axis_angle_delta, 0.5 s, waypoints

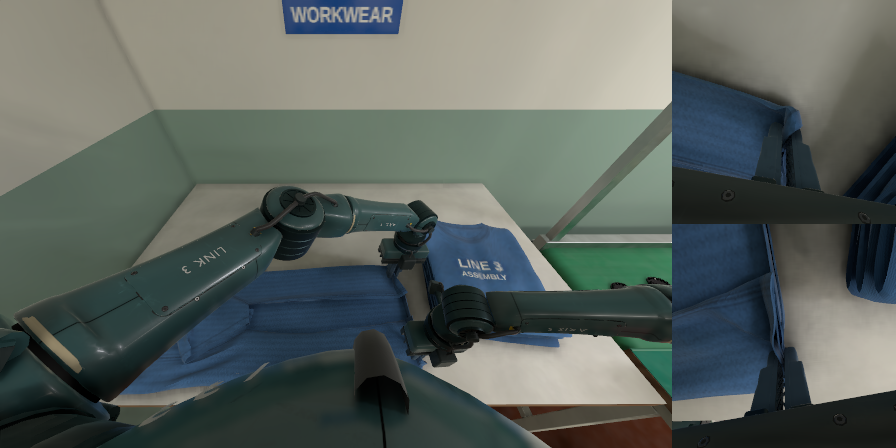R 289 -141 16, 0 10 -99, 21 -97 -10, 4. L 488 -97 16, -3 10 -99, 22 -97 -10, 7. Base. Head 8 44. Camera 110 12 553, 71 10 -69, 14 -99 0

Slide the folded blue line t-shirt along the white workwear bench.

right position: -0.2 -0.2 19.1; rotation: 0.99 0.17 0.00 3.5; gripper: 0.0
left position: 0.0 -0.2 19.2; rotation: 0.99 0.08 -0.15 3.4; gripper: 0.6
base: 0.0 0.0 0.0
head: 0.1 0.0
